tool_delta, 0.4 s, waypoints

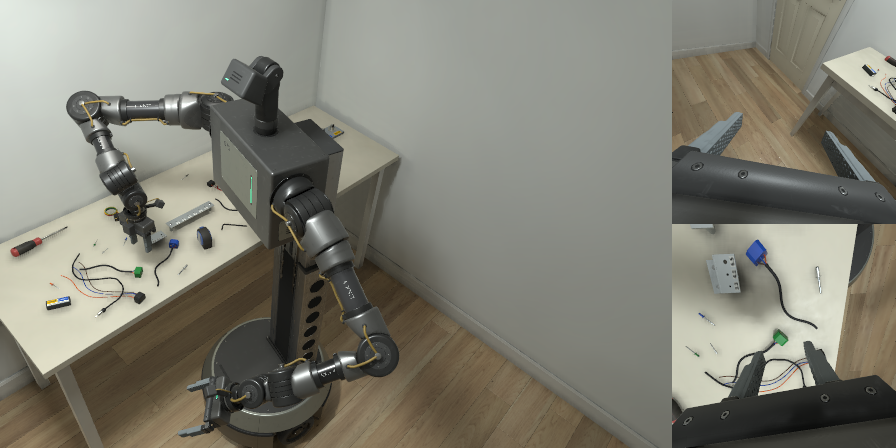R -495 1268 1205, 0 100 -2, 85 -1 -52, 54. L -227 1282 650, -83 55 0, -3 -3 100, 110. Base. Camera 1404, 8 67 74, 99 -12 0

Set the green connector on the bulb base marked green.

R495486521482523543500 L500500500
